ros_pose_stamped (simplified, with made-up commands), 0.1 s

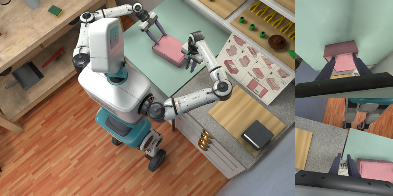R 421 -189 153, -15 1 -99, 11 99 -1, 25. L 543 105 82, 0 -63 -77, 100 -4 4, 70. Base. Camera -258 -545 1530, 26 30 -92, 58 -81 -10
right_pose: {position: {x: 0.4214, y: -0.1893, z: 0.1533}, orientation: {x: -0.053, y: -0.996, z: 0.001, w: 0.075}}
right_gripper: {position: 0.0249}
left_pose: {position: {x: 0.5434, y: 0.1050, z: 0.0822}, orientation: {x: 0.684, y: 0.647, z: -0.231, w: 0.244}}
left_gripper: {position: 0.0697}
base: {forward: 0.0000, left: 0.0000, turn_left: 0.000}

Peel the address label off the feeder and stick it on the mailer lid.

right_pose: {position: {x: 0.4415, y: -0.1341, z: 0.1503}, orientation: {x: -0.044, y: -0.996, z: 0.000, w: 0.081}}
right_gripper: {position: 0.0179}
left_pose: {position: {x: 0.5415, y: 0.1052, z: 0.0644}, orientation: {x: 0.685, y: 0.652, z: -0.230, w: 0.232}}
left_gripper: {position: 0.0699}
